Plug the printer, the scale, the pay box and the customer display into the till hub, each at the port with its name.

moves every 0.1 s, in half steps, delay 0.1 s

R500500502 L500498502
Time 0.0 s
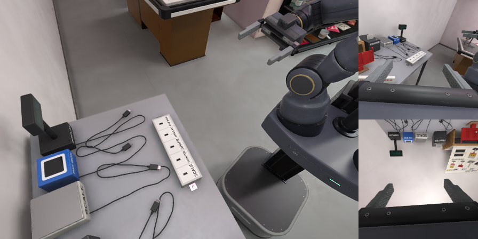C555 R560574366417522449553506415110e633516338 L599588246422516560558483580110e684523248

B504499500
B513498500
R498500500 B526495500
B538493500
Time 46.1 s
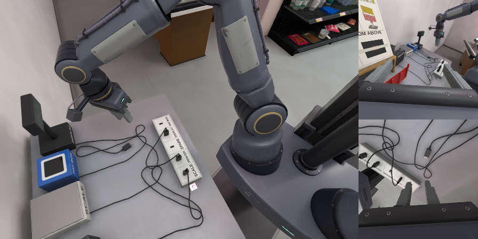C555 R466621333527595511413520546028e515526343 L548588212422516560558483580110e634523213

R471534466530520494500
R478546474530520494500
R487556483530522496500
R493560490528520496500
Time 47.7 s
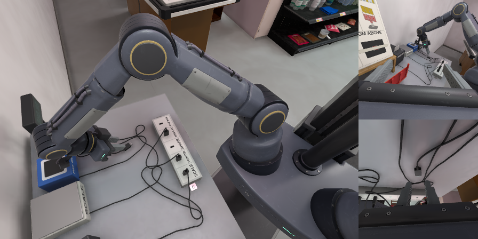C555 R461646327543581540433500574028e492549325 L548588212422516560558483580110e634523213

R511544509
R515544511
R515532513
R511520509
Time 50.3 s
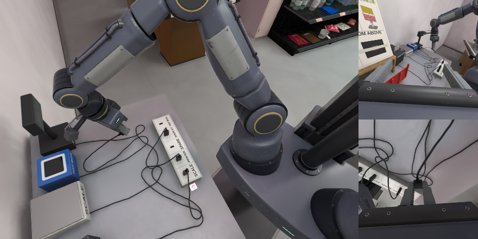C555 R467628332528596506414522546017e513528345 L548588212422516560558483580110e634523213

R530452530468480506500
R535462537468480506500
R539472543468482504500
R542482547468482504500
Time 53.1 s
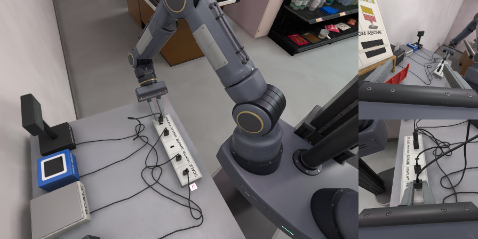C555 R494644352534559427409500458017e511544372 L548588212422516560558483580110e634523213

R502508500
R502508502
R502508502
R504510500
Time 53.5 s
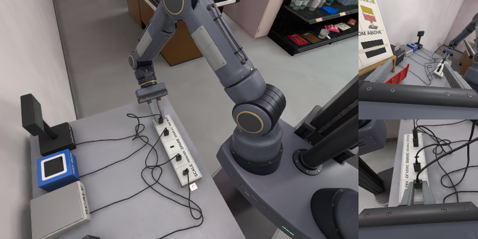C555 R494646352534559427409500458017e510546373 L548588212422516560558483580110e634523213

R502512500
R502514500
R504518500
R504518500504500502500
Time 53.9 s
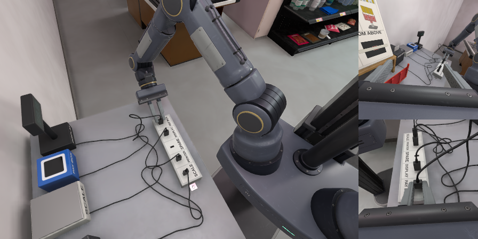C555 R494647352534558426409500458017e509547374 L548588212422516560558483580110e634523213

R504518500
R504520498
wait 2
R504514500
R504510500
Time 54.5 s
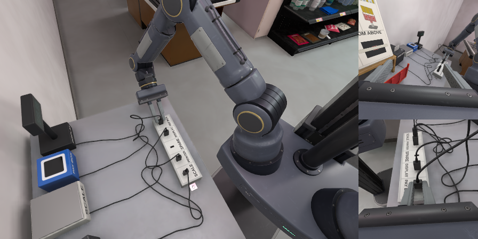C555 R494648352534559426409500458017e509547374 L548589212422516560558483580110e634523213

R502502500502500500500
R502496500
hold
hold
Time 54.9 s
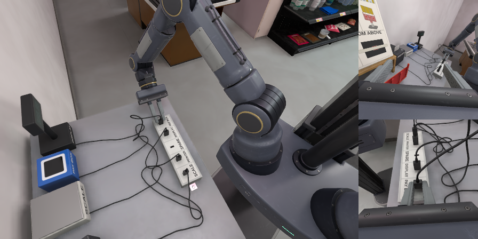C555 R494648352534559427409500458017e509547373 L548588212422516560558483580110e634523213

hold
hold
R502496500500500500511
hold
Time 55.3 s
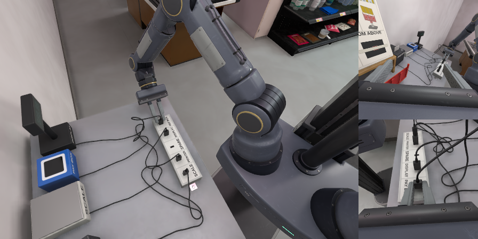C555 R494647352534560427409500458017e509546373 L548588212422516560558483580110e634523213

hold
hold
hold
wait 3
R499492510
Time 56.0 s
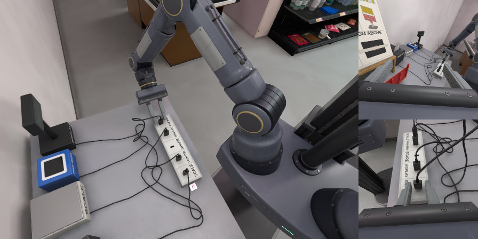C555 R494647352534559427409500458028e509546373 L548588212422516560558483580110e634523213

R494482521
R485466539
R478452554500500500540
R475440562500500500540
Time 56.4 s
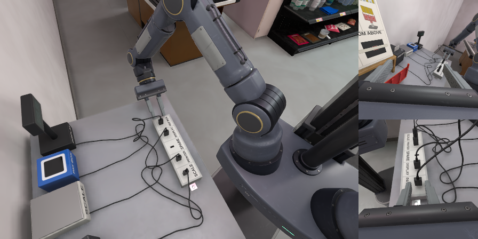C555 R491642359534559427409500458028e511545374 L548588212422516560558483580110e634523213

R474432558498498500540
R476424554498498500540
R479418546500500500540
R485420539500500500540
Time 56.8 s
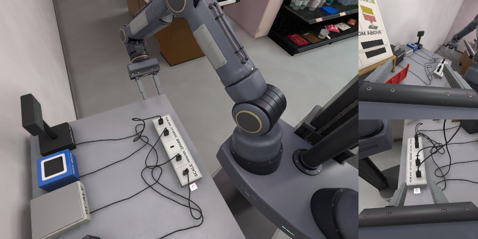C555 R485626371534559427409500458063e513544374 L548588212422516560558483580110e634523213

R488426531500500500540
R492444523500500500540
R495464514
R498484506
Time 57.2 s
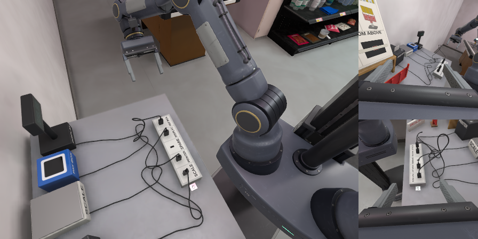C555 R482612378534560427409500458106e514542374 L548588212422516560558483580110e634523213

hold
hold
hold
hold
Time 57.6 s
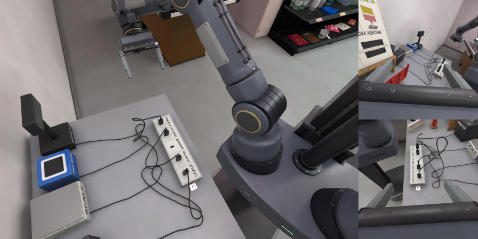C555 R482611378534559427409500458110e514542374 L548588212422516560558483580110e634523213

hold
hold
hold
hold
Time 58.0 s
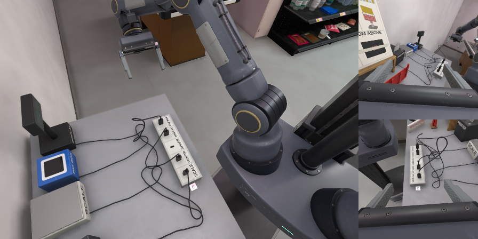C555 R482611378534559427409500458110e514542374 L548588212422516560558483580110e634523213

hold
hold
hold
hold
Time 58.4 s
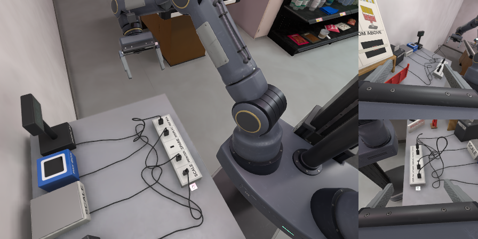C555 R482611378534559427409500458110e514542374 L548588212422516560558483580110e634523213

done
